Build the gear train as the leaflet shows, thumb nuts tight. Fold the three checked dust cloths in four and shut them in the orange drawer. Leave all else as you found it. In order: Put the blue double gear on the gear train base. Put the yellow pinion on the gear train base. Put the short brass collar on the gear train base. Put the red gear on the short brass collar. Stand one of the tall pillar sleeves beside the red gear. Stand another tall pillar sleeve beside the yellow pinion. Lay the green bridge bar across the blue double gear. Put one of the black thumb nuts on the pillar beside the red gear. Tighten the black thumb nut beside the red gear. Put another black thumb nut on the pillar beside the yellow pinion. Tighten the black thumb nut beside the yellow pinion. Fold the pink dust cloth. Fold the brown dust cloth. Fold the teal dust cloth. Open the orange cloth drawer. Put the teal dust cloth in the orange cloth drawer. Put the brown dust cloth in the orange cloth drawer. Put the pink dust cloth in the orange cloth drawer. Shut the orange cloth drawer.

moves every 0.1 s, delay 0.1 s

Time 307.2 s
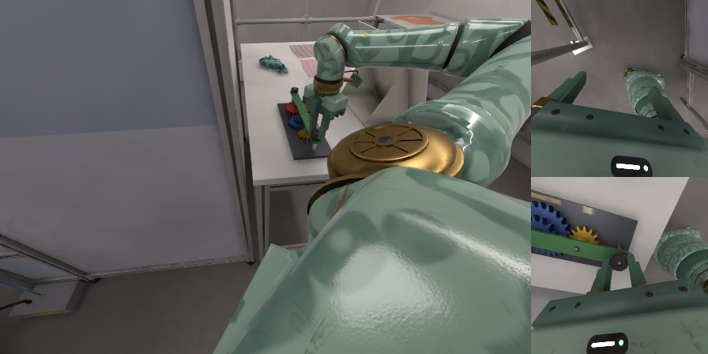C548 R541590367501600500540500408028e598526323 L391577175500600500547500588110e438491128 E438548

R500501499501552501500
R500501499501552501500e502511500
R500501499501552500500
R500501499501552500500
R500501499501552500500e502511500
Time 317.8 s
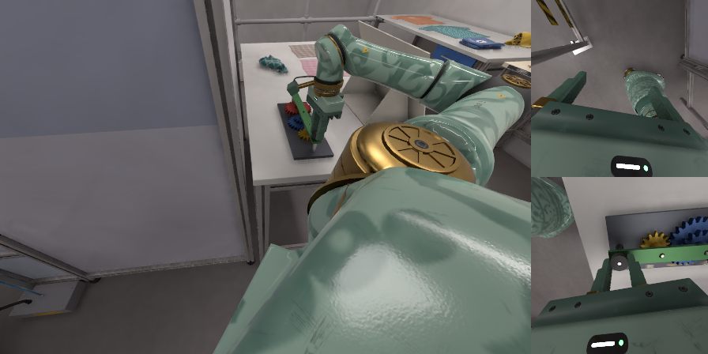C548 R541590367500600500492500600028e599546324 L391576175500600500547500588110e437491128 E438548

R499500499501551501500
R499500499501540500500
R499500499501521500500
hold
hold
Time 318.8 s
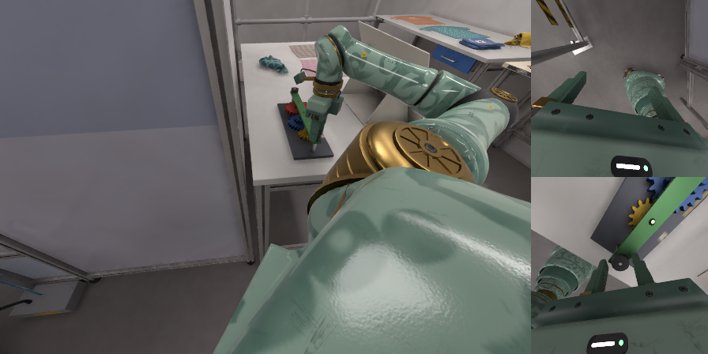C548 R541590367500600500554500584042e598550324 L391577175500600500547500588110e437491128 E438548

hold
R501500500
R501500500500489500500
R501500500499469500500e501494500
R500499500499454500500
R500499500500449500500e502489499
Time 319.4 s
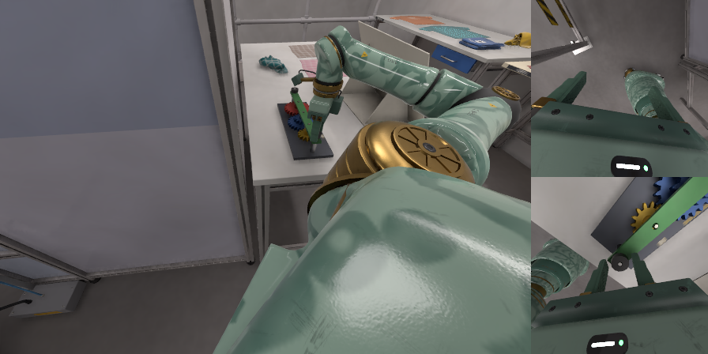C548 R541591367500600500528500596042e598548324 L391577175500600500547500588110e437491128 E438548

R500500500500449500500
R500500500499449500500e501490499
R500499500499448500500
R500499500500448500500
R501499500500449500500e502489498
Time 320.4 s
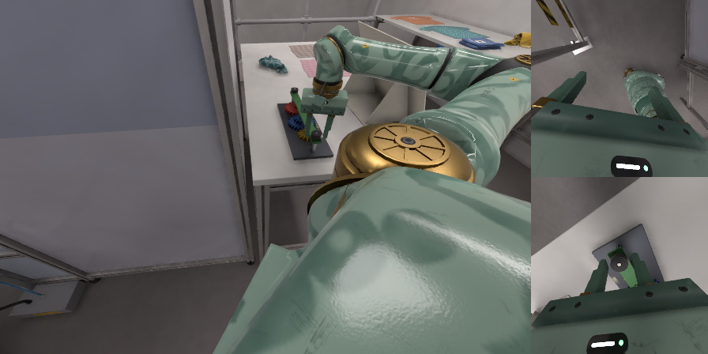C548 R541590367500600500400500498042e599535323 L391577175500600500547500588110e437491128 E438548

R501499500500448500500
R500500500499448500500e500492499
R500500500499449500500
R500499500499449500500e500493499
R501499499500449500500
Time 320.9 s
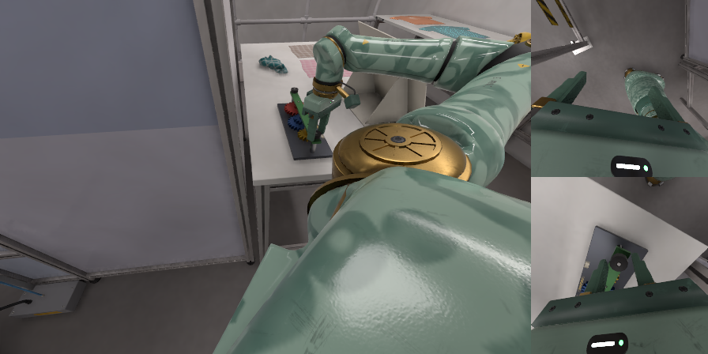C548 R541590367500600500442500418042e599530323 L391577175500600500547500588110e437491128 E438548

R501499500500449500500
R500500500499449500500e498491500
R500500500499449500500
R500500500499448500500e499493499
R501499500500448500500
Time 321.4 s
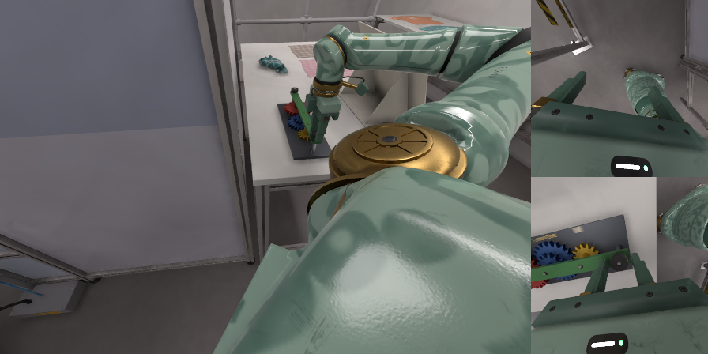C548 R541590367500600500531500405042e598526323 L391577175500600500547500588110e437491128 E438548

R500499500500449500500e498493500
R500499500499449500500
R500500500499449500500e498494500
R501500499499449500500
R500500499500460500500
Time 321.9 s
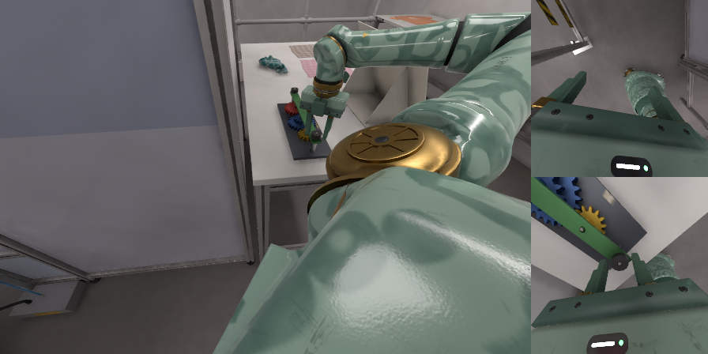C548 R541590367500600500595500469042e597522322 L391576175500600500547500588110e438491128 E438548

R500499500500479500500
hold
hold
hold
hold
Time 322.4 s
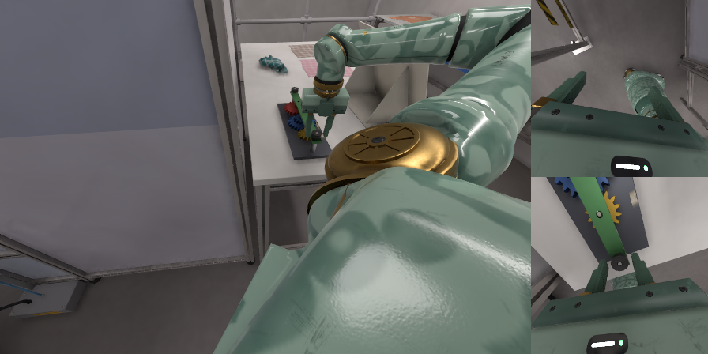C548 R541590367500600500600500496042e597520322 L391576175500600500547500588110e438491128 E438548

R501500499500500500473
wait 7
R500500500
hold
R500501500500512500500e501505501
R500501500500531500500
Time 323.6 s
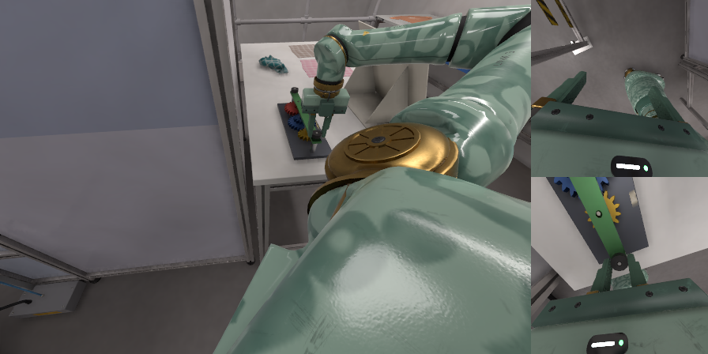C548 R541590367500600500600500495028e597521322 L391576175500600500547500588110e438491128 E438548

R500501500501546500500e502508501
R500501500501551500500
R500501500501552500500e502509501
R501501500501552500500
R501501500501552500500
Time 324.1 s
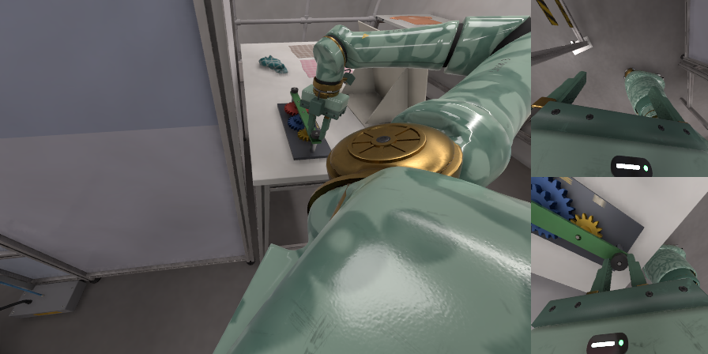C548 R541590367500600500563500423028e598525323 L391577175500600500547500588110e437491128 E438548

R501501500501552500500e502509500
R500501500501552500500
R500501499501552500500e502510500
R501501499501552500500
R501501499501552500500e503511499
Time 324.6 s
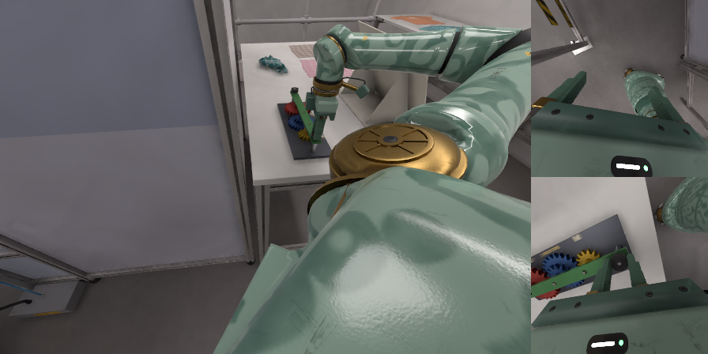C548 R541590367500600499476499403028e598529323 L391576175500600500547500588110e437491128 E438548

R501501499502552500500
R500501499501553500500
R500501499501553500500e502512500
R500501499501552500500
R500501499501552500500
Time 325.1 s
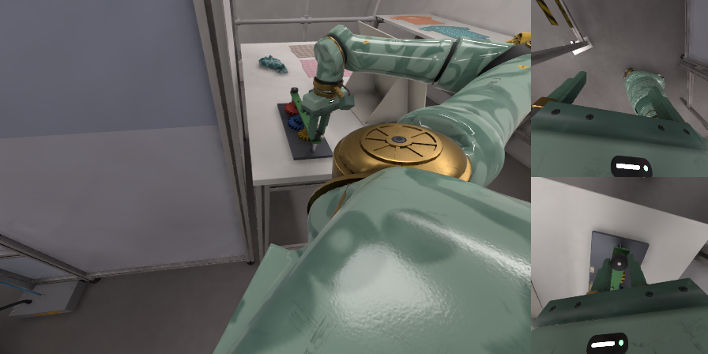C548 R541590367500600500407499463028e599535323 L391577175500600500547500588110e437491128 E438548

R500501499500552500500e500511501
R500501499500552500500
R500501499500552500500e500512501
R500501499500552500500
R500501499501552500500e499513501
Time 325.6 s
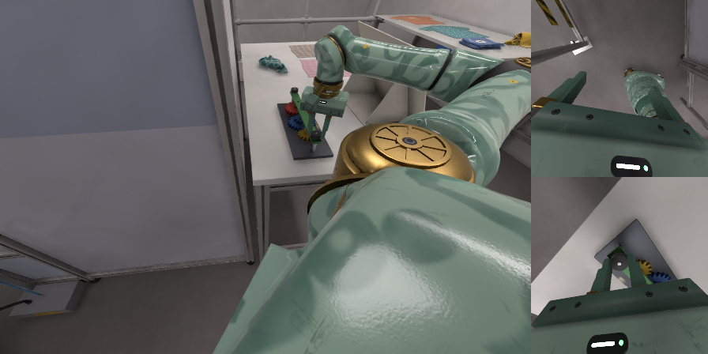C548 R541590367500600500415500552028e599540324 L391577175500600500547500588110e437491128 E438548

R500501499501552500500
R499501499501552500500
R499501499500552500500e499513501
R499501499501552501500
R499501499501552501500
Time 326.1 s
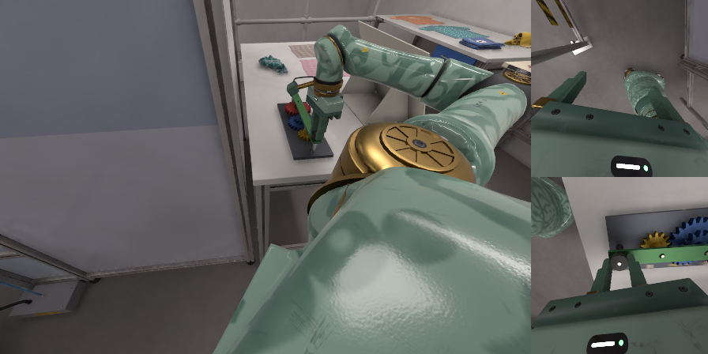C548 R541590367500600500491500600028e599545324 L392576175500600500547500588110e438491128 E438548

R499500499501552500500e500513500
R499500499501541500500
R499500499501521500500
hold
hold
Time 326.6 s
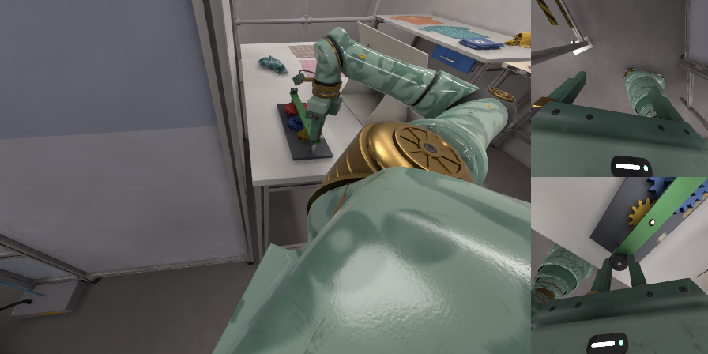C548 R541591367500600500553500584028e598550325 L391577175500600500547501588110e437492128 E438548

hold
R499500499501500500515
R499500499501500500514
hold
hold
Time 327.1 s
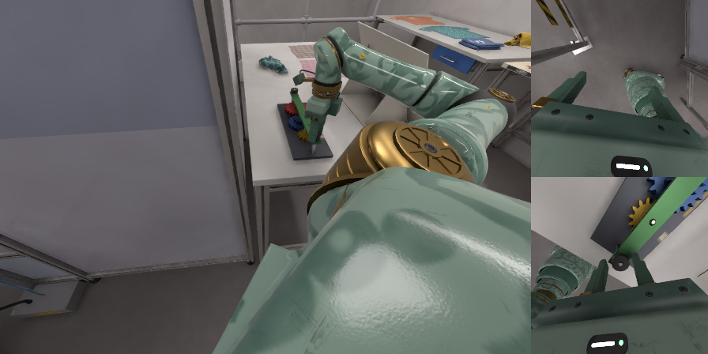C548 R541591367500600500554500584042e598550325 L391577175500600500547500588110e437492128 E438548

hold
hold
R501500500500489500500
R501500500499469500500e500495500
R500500500499454500500
R500500500499449500500
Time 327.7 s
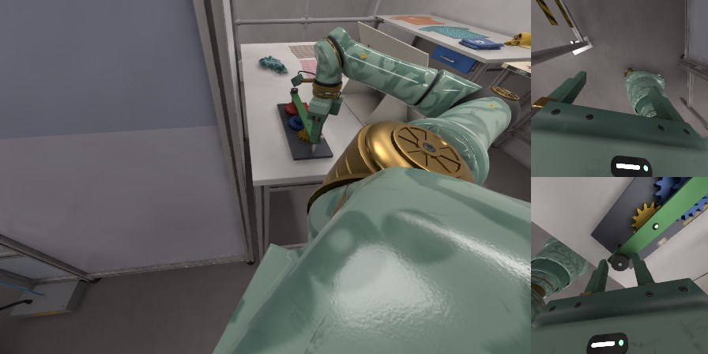C548 R541590367500600500527500596042e599547324 L391576175500600500547500588110e438491128 E438548

R500499500499449500500e501488500
R501499500500449500500
R500499500500449500500
R500500499499448500500e501489499
R500500499499448500500
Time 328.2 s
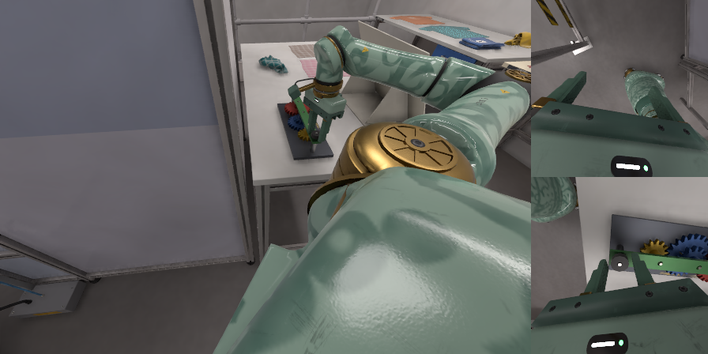C548 R541590367500600500439500579042e599540324 L391576175500600500547500588110e437491128 E438548

R501499500500449500500
R501499500500449500500e500491499
R500499500499449500500
R500500500499449500500
R500500500499449500500e500491499
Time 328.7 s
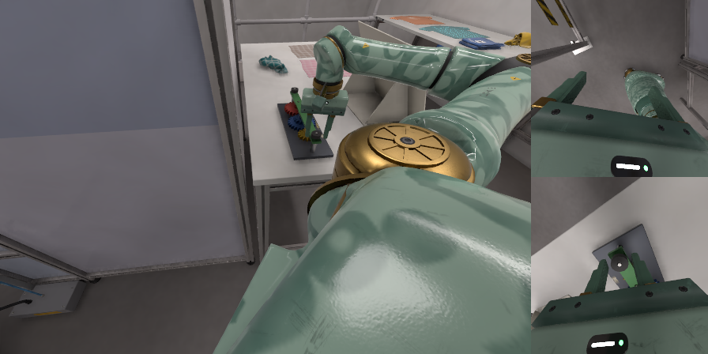C548 R541590367501600500400501498042e599535324 L391577175500600500547500588110e437491128 E438548

R500500500500449501500
R501499500500449500500
R501499500499448500500e500491499
R500500500499448500500
R500500500499449500500
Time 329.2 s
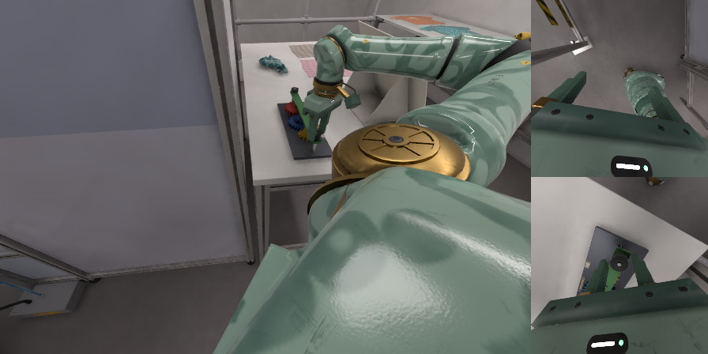C548 R541590367500600500443500418042e599530323 L391577175500600500547500588110e437491128 E438548

R501499500500449500500e499492499
R500499500500449500500
R500500500499449500500e500494499
R500500499499449500500
R500499500499448500500
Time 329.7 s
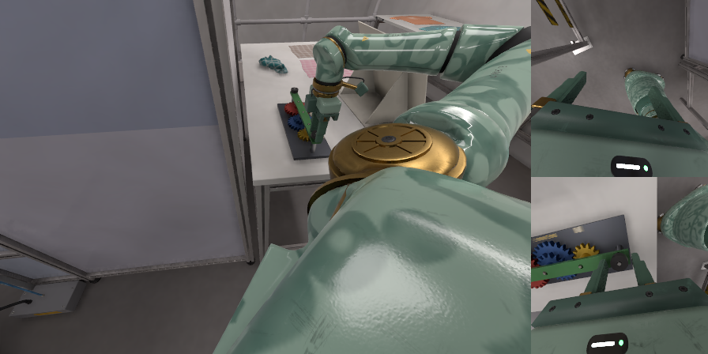C548 R541591367500600500531500405042e598526323 L391577175500600500547500588110e437491128 E438548

R500499500500448500500e499493499
R501500500500449500500
R501500499499449500500
R500499500499449500500e498494500
R500499500500460500500
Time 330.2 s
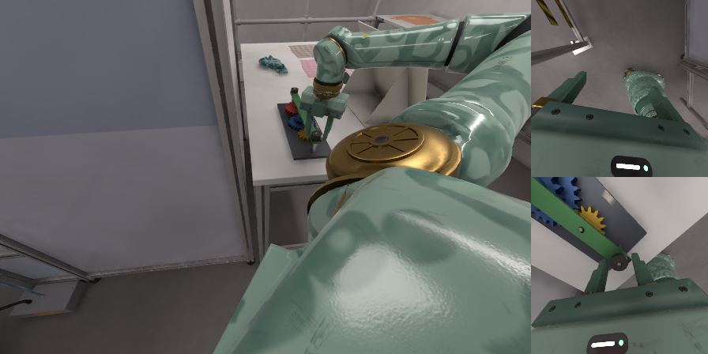C548 R541591367500600500595500469042e597521323 L391577175500600500547500588110e437491128 E438548

R500500500500479500500
hold
hold
hold
hold
R501499500500500500473
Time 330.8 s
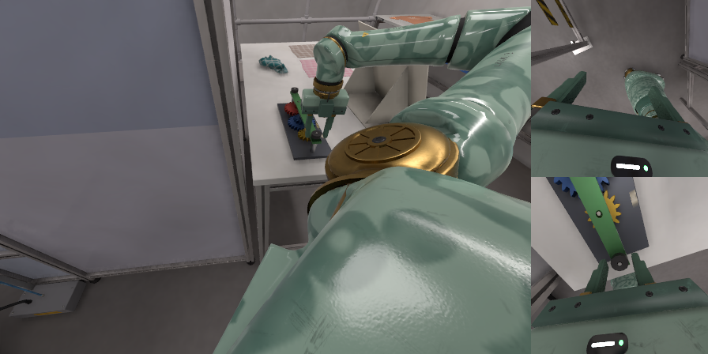C548 R541591367500600500600500496042e597521323 L391577175500600500547500588110e437491128 E438548

hold
hold
R500500500
hold
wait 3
R500500500500511500500
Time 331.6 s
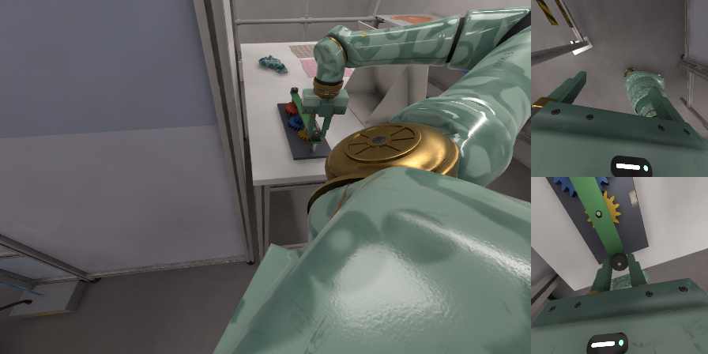C548 R541590367500600500600500496028e597521323 L391577175500600500547500588110e437491128 E438548

R500500500500529500500
R500500500501543500500e502507500
R500500500501548500500
R500500500501548500500e503509500
R500500500501548500500
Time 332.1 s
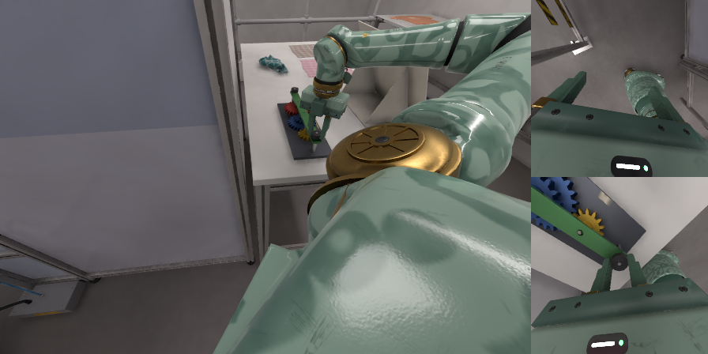C548 R541590367500600500573500432028e597524323 L391576175500600500547500588110e438491128 E438548

R500500500501548500500
R500500500501548500500e502508500
R500500500501548500500
R500500499501548500500
R501500499502548500500e503509499
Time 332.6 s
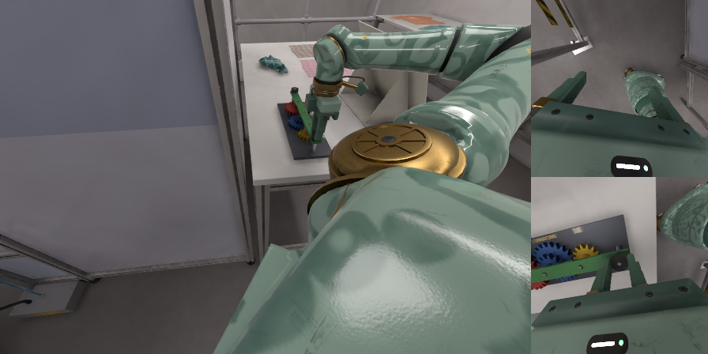C548 R541590367500600499495499400028e598527323 L391576175500600500547500588110e437491128 E438548

R501500499502548500500
R500500499501548500500
R500500499501548500500e502510500
R500500499501537500500
R500500499501519500500
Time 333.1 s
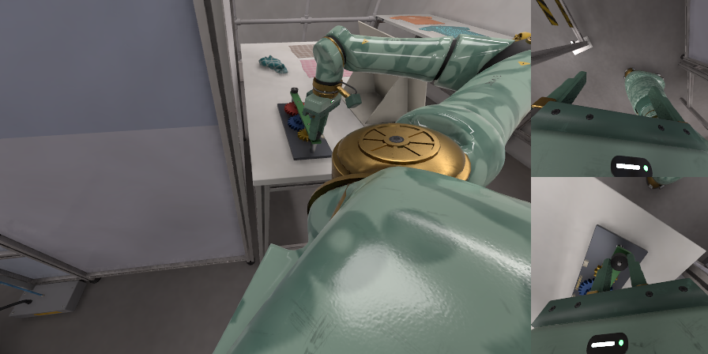C548 R541591367500600499424499435028e599532323 L391577175500600500547500588110e437491128 E438548

hold
hold
R500500499501512500500
R500500499501524500500
R500500499501529500500e500506500
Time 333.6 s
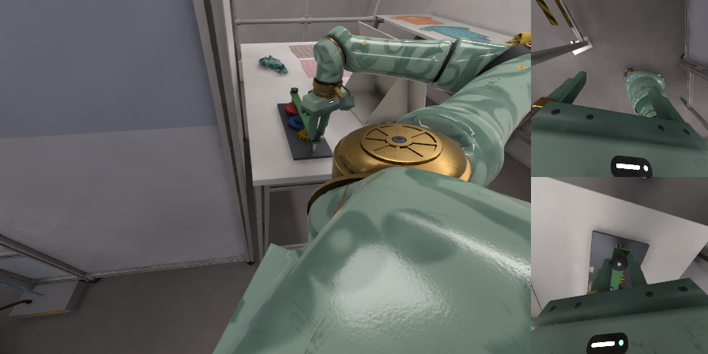C548 R541591367500600500411500454028e599533323 L391577175500600500547500588110e437491128 E438548

R500500499500527500500
R500500499500517500500
R500500499500507500500
hold
hold
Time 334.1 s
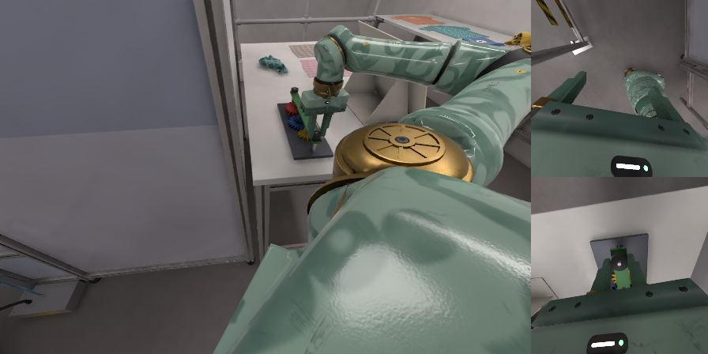C548 R541590367500600500402500479028e599534323 L391576175500600500547500588110e437491128 E438548

R500500499500511500500
R500500499501523500500e501507500
R500500499501529500500
R500500499500528500500
R500500499500518500500
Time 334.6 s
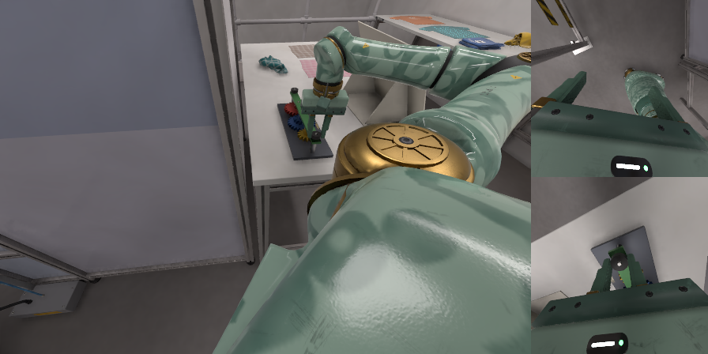C548 R541591367500600500401500516028e599537323 L391577175500600500547500588110e437491128 E438548

hold
hold
hold
R500500499500512500500
R500500499500524500500e500507500
